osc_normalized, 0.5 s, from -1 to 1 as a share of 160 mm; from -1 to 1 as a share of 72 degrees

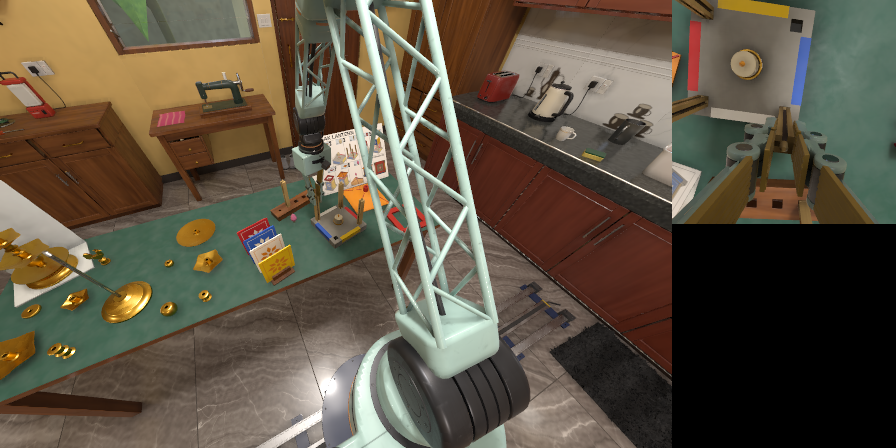R 750 -50 931, 0 0 -100, -23 97 0, 17. Camera 51 177 1585, 60 -28 -75, -42 -91 0

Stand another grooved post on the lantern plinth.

[0.000, 0.000, 0.000, 0.000, 0.000, 0.000, 0.56]
